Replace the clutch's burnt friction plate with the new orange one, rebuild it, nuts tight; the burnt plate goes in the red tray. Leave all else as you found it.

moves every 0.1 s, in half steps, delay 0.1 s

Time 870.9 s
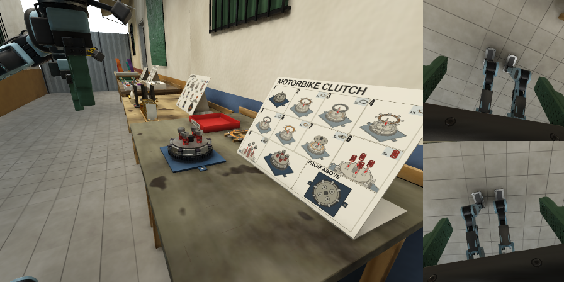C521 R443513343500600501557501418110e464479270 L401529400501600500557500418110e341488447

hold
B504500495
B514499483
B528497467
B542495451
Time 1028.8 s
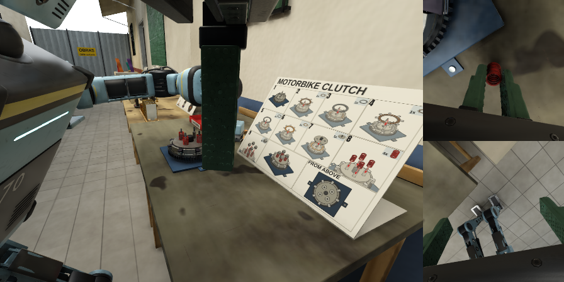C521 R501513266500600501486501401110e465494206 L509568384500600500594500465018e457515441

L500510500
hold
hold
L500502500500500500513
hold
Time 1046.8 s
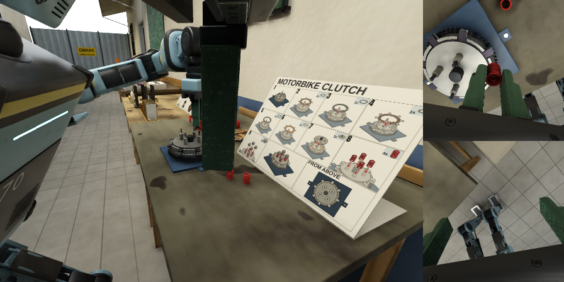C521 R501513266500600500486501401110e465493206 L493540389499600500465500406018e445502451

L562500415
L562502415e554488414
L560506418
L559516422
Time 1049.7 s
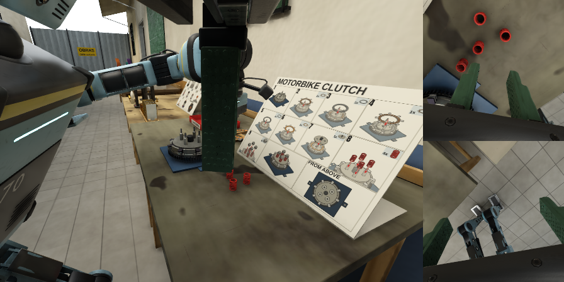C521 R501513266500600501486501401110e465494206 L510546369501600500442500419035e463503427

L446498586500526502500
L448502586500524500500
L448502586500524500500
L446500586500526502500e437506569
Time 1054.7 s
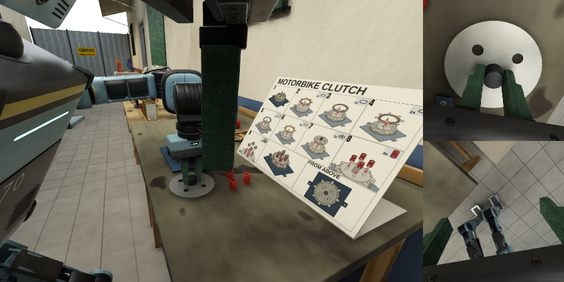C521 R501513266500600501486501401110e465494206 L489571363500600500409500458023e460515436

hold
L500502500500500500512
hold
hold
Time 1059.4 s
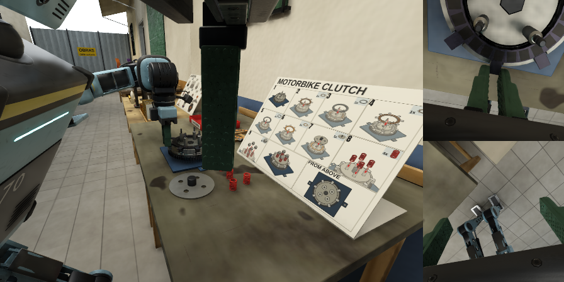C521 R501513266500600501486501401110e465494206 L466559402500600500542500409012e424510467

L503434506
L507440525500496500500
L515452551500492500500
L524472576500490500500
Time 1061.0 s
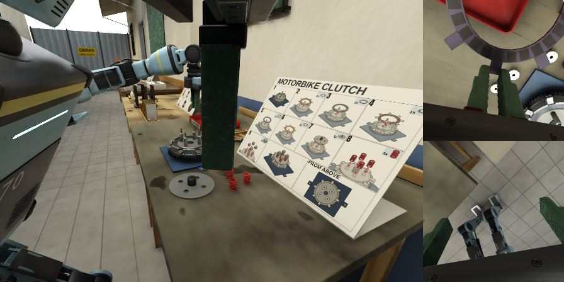C521 R501513266501600501486501401110e465493206 L485543471500600499561499421012e410510472

L530514598502492500500e539498488
L524536576504492498500e525504491
L517558549504490498500e512512497
L508560523502490500500e508520501
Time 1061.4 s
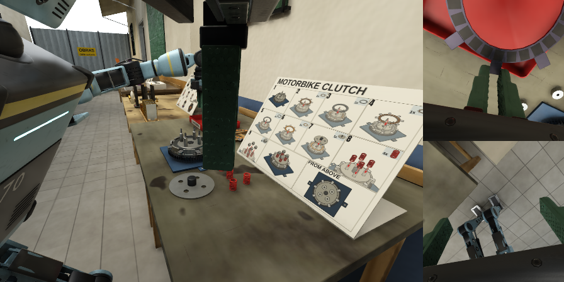C521 R501513266500600501486501401110e465494206 L490549489500600500566500425012e416509470

L505542506502492500500
L502524500
hold
hold
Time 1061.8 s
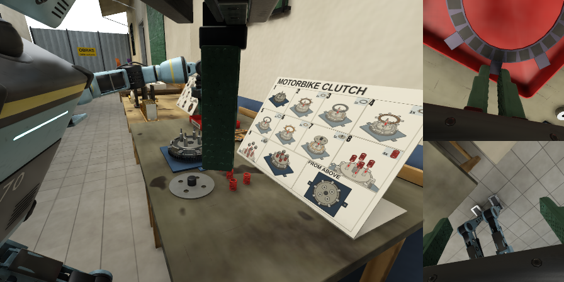C521 R501513266500600501486501401110e465494206 L491557491499600500570501428012e417512471

hold
L502522496
L503546492
L502562496
L500562500
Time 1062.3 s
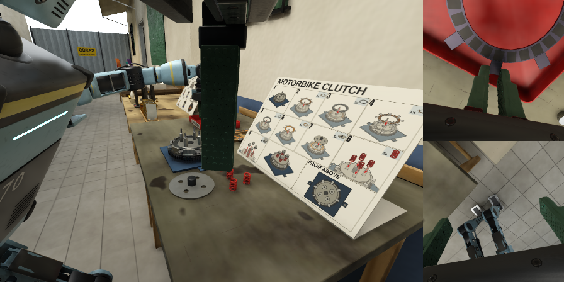C521 R501513266500600501486501401110e465494206 L491562490499600500570501428012e417514471

L500548500
L500528500
L500512500
hold
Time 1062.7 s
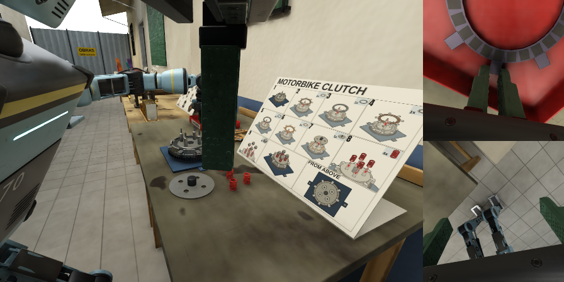C521 R501513266500600501486501401110e465494206 L491572490500600500570501428012e416518471

hold
L500498500
L500498500500500500513
hold
hold
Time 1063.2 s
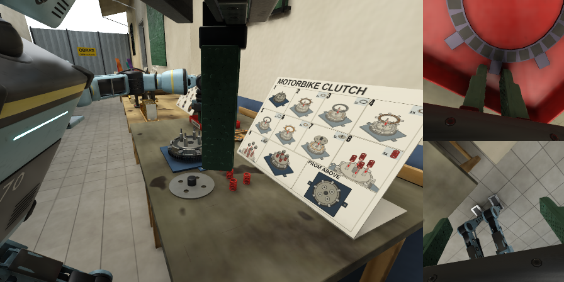C521 R501513266500600501486501401110e465494206 L491572490500600500570500428024e416518471

hold
L500496500
L500478500
L500454500
L500426500500502500500
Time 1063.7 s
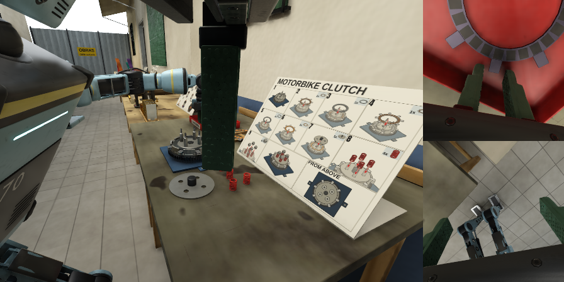C521 R501513266500600501486501401110e465494206 L491570490500600500569500428025e416517471

L504408496500506500500e508464495
L514406479500512500500e519458488
L530418459500514500500
L546448437500514500500
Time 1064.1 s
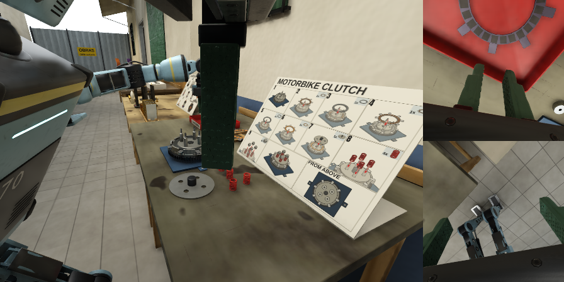C521 R500513266501600501486501401110e465493206 L492552488500600500566500425025e418510470

L558476418500514500500
L561496409500514502500
L563500409500514500500
L565502411498514500500e560490460
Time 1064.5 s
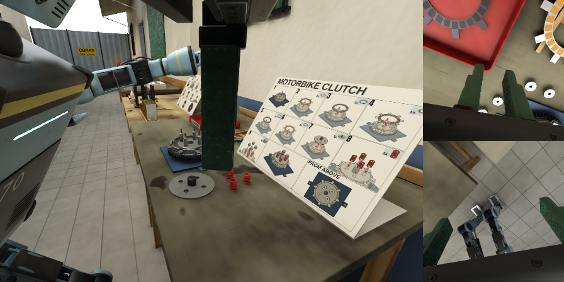C521 R501513266500600501486501401110e465494206 L504545472500600501558501418025e429507465

L562508413498514500500
L553528426500514500500
L539548444500514498500
L521552470500514498500
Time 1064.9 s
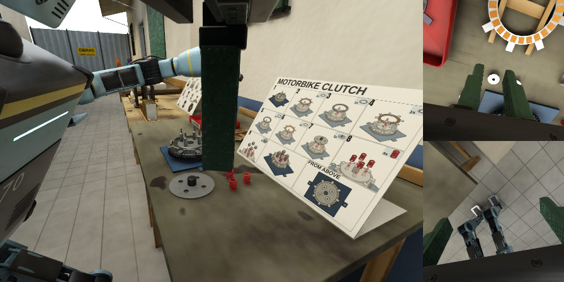C521 R501513266500600501486501401110e465494206 L517548454499600500549500413025e441507457

L509542489500514500500
L502524498500510500500
hold
hold
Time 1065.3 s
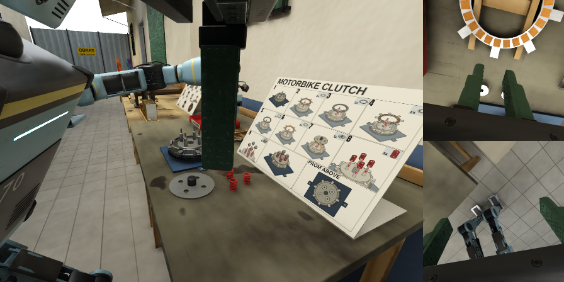C521 R501513266500600501486501401110e465494206 L520557450500600500540500409025e443511455

hold
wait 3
L498500500
hold
hold
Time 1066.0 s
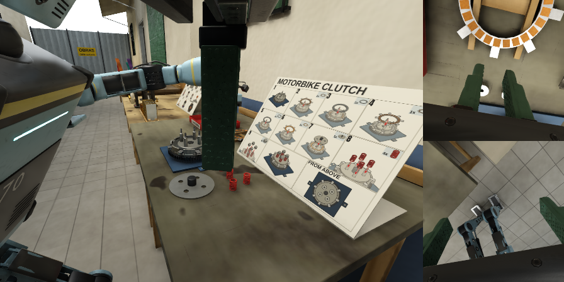C521 R501513266500600501486501401110e465494206 L520557450500600500540500408025e443511456

hold
L500518500
L498538500500498500500
L498550500
L500552500500498500500e494518505
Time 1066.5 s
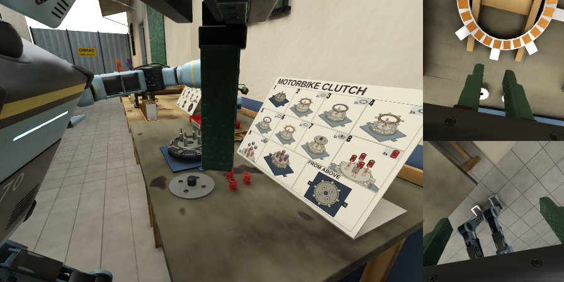C521 R501513266500600501486501401110e465494206 L519560450500600500541500409025e442513456

L500542500e496512502
L500526500e500508500
L500512500
L500508498
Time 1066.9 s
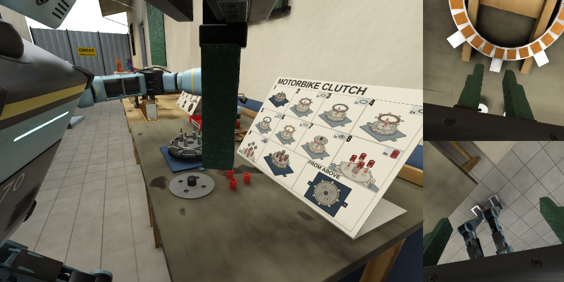C521 R501513266501600501486501401110e465493206 L519569450500600500542500409025e442516457

L500504500
hold
L500500500500500500475
hold
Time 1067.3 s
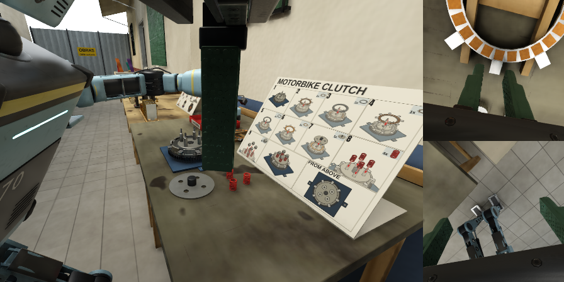C521 R501513266500600501486501401110e465493206 L519570450500600500541500409025e442517457

hold
hold
hold
hold
L500480500
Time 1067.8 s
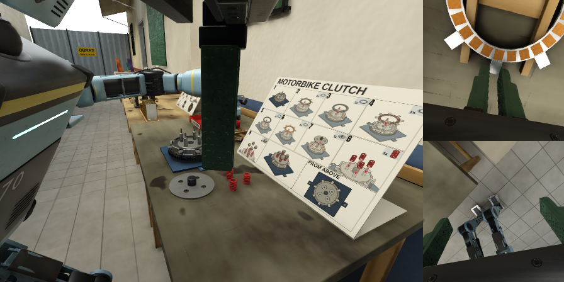C521 R501513266500600501486501401110e465493206 L519570450500600500542500409012e442517457

L500456500
L500430500
L498414496
L487408487
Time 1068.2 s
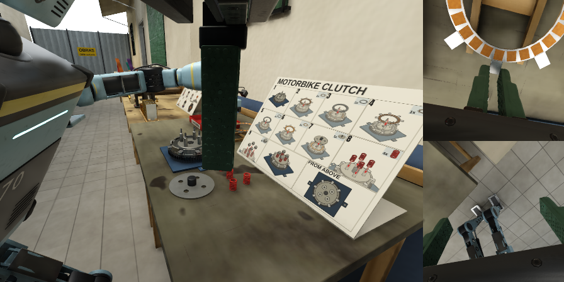C521 R501513266500600501486501401110e465493206 L519559450500600500542500409012e442513456

Re500500502 L471416475e483460508
L449444457e468470521
L432476440
L423494433
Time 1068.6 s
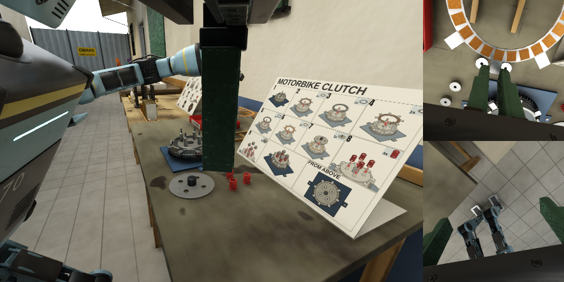C521 R501513266500600501486501401110e465493206 L511545443500600501541501409012e438506458

L421500432
L423500431
L421502432e470500517
L421500432e469492515
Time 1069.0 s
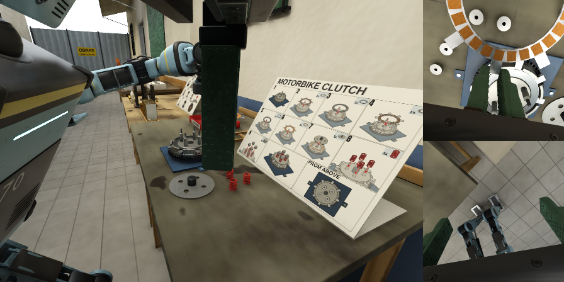C521 R501513266500600501486501401110e465493206 L495544428501600501541501409012e429507464

L421500432
L423500429
L425502431
L429500437
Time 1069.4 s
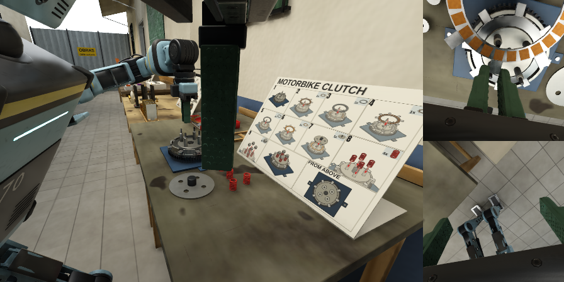C521 R501513266500600501486501401110e465493206 L478544413501600501541501409012e424506467

L436502444
L454508458
L473512475498498502500
L489508487
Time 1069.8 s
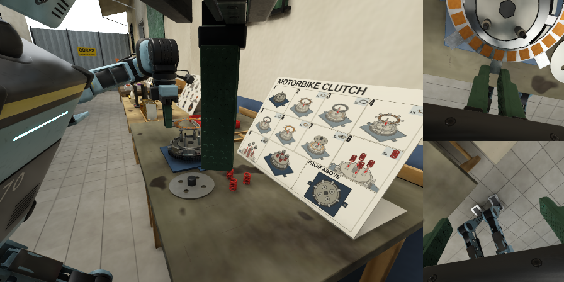C521 R500513266500600501486501401110e465493206 L466545403500600501542501409012e424505467

L498504496
hold
L500500500
L500502500
L500512500
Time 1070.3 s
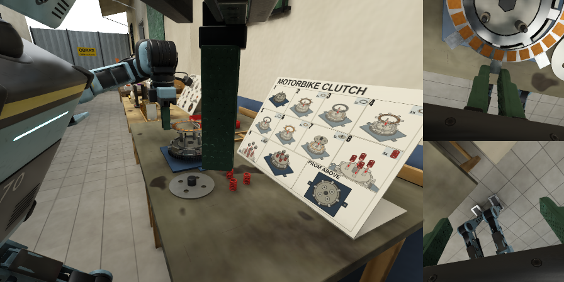C521 R501513266500600501486501401110e465493206 L465546402500600500542500409012e424505466

L500524500e496502502
L500540500
L500550500
L500548500
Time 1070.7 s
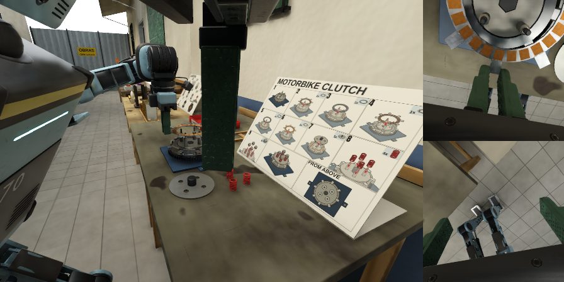C521 R501513266500600501486501401110e465493206 L466551402500600500542500409012e424506467

L500538500
L500520500
hold
hold
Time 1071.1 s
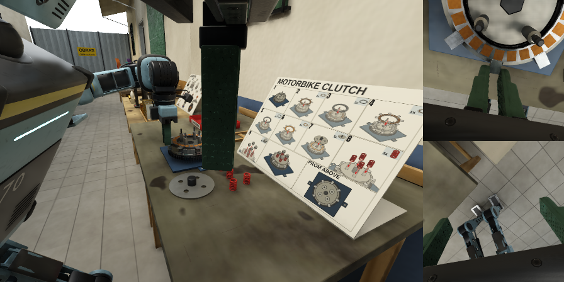C521 R501513266500600501486501401110e465493206 L466559402500600500542500409012e424510467

L500502500
hold
L500506500
L500508500
L498508500
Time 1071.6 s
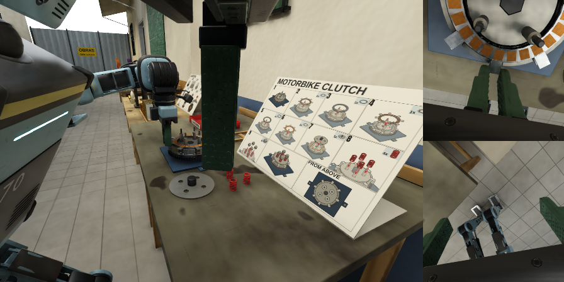C521 R501513266500600501486501401110e465493206 L466560402500600500542500409012e424511467

L500508500
hold
hold
L500500500500500500513
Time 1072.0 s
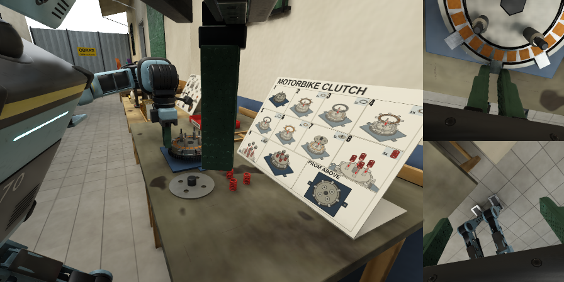C521 R500513266500600501486501401110e465493206 L466561402500600500542500409012e424511467

hold
hold
hold
L500498500
L500480500
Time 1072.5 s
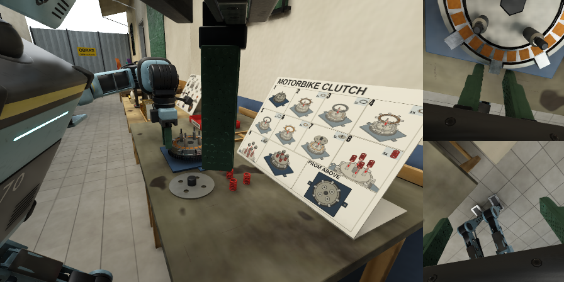C521 R501513266500600501486501401110e465493206 L466562402500600500542500409025e424511467

L500458500500500500515
L506436501
L515426507
L538446516e507476493
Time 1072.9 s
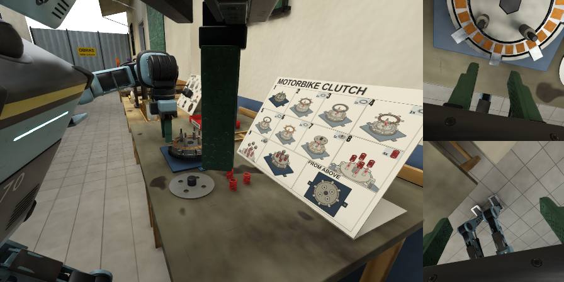C521 R501513266500600501486501401110e465493206 L466553402500600500542500409040e424508467

L557474524e511486493
L555494525
L538500518
L519500510
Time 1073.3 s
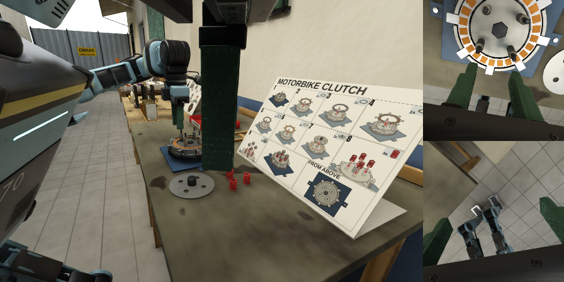C521 R501513266500600501486501401110e465493206 L476546407500600500542500409040e427505465

L506500503
hold
hold
hold
L504500478500500500496
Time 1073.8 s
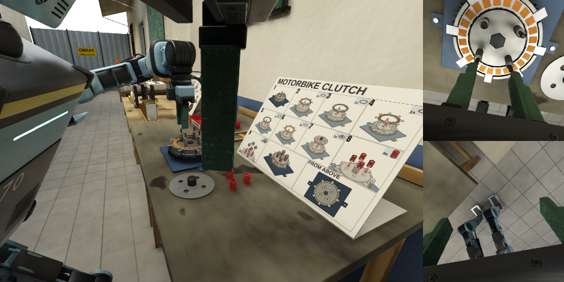C521 R501513266500600501486501401110e465493206 L478546408500600500542500409040e427505465

L511498453
L519498428
L523500411e567484449
L524502401e574480434
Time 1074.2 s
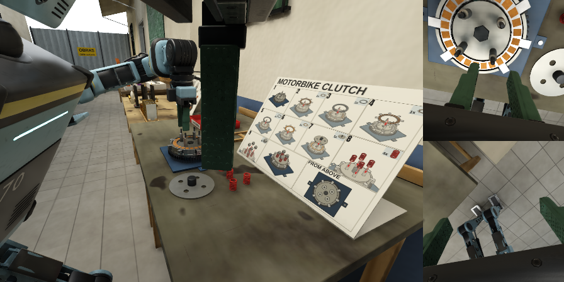C521 R501513266500600501486501401110e465493206 L480545399500600500542500409036e435504460

L524500397e571480429
L523504393
L524510399
L520534418
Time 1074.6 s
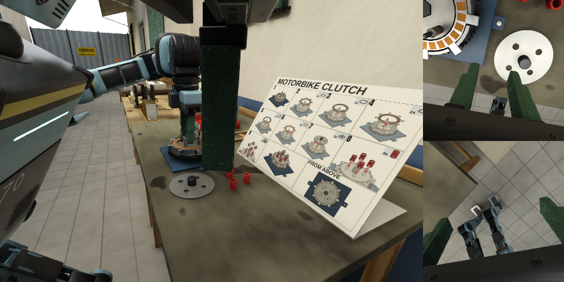C521 R501513266500600500486501401110e465493206 L486546377499600500542501409036e451500445

L514556442500500498500
L507558471
L501544490
L500524498
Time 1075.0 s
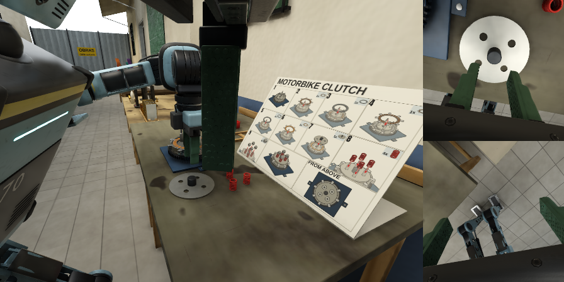C521 R501513266500600501486501401110e465493206 L489555363500600500542501409036e459504435

hold
hold
hold
L500516502e498502504
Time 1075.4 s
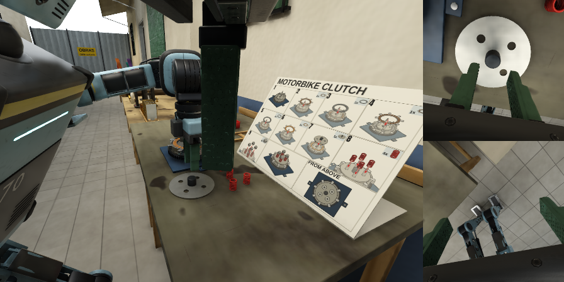C521 R501513266500600501486501401110e465493206 L489558363500600500542500409036e460506435

L498536502e500510504
L498546502
L500548502
L500538500
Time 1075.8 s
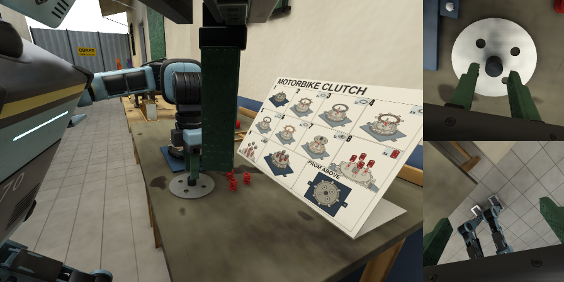C521 R501513266500600501486501401110e465493206 L489566364500600500542500409036e460508436

L498526500
L500514498
hold
hold
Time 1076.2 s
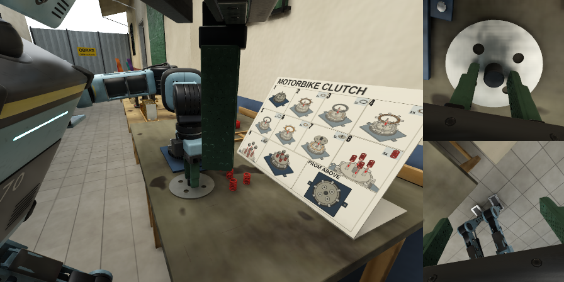C521 R501513266500600501486501401110e465493206 L489571363500600500542500409036e460512436

L500500500500502500471
hold
L500500500500500500500
hold
hold
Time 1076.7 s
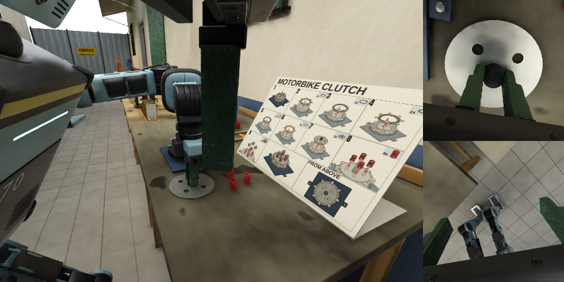C521 R501513266500600501486501401110e465493206 L489571363500600500542500409023e460512435

hold
L500478500
L500454500
L500428500
L500410502e492450499
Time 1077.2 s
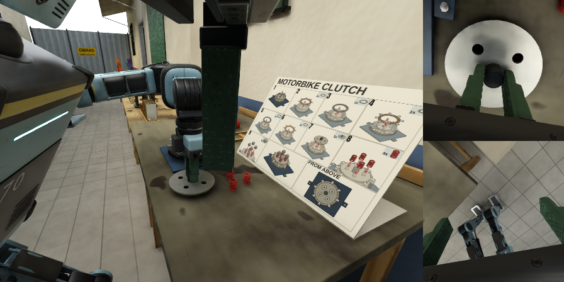C521 R501513266500600501486501401110e465493206 L489567363500600500542500409023e460510436

L499400512e485448508
L499404528e478452516
L494434559e466474540
L491462587e450490563
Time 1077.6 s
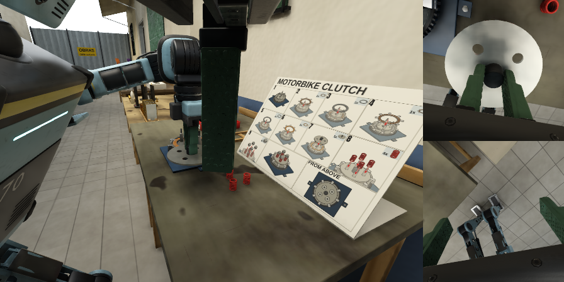C521 R501513266500600501486501401110e465493206 L489547366500600500542500409023e457500437

L488488602e445508570
L488496606e439514570
L490498603e436518567
L490500603e434516561
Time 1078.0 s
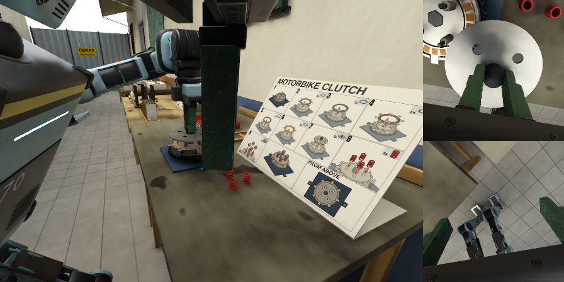C521 R501513266501600501486501401110e465493206 L486542387500600500542500409023e445500451

L490502598e437512551
L490504583
L495514553
L498524522
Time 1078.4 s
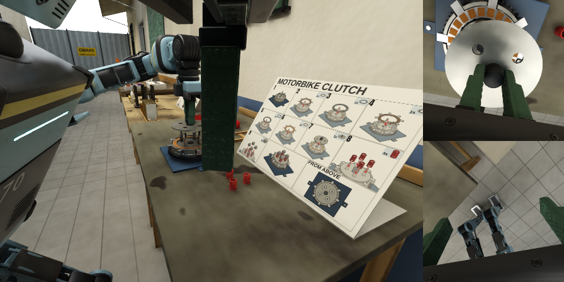C521 R501513266500600501486501401110e465494206 L484542408500600500542500409023e431503462

L501520506
L500506500
hold
hold
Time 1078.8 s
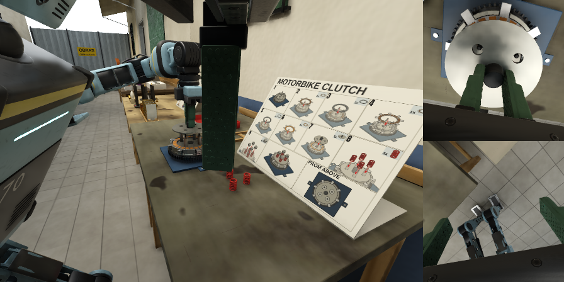C521 R501513266500600501486501401110e465493206 L484546411500600500542500409023e429506464

L500512498
L500528498
L500532500
L500524500
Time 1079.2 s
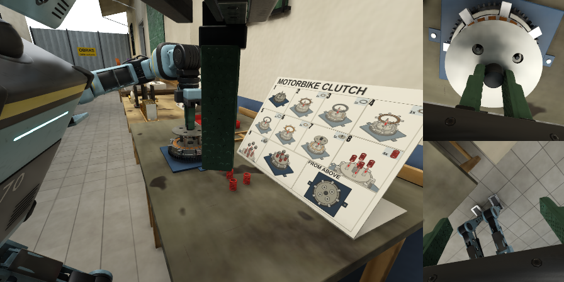C521 R501513266500600501486501401110e465493206 L484549410500600501542500409023e429507464

L500520500
L500520500
L500518500
L498518500
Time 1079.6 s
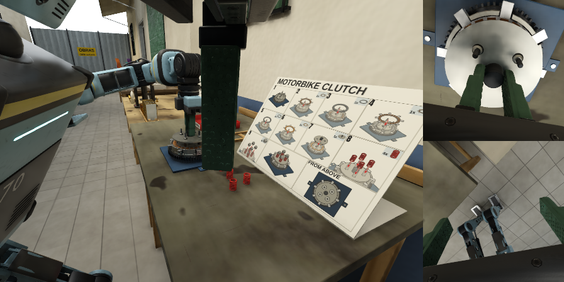C521 R501513266500600501486501401110e465493206 L484554410500600500542500409023e429509465

L498518500
L500518500
hold
L500502500
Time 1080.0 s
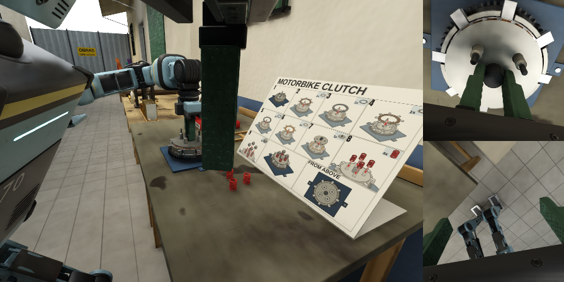C521 R501513266500600501486501401110e465493206 L484558410500600500542500409023e429511465

hold
hold
L500502500500500500512
hold
hold
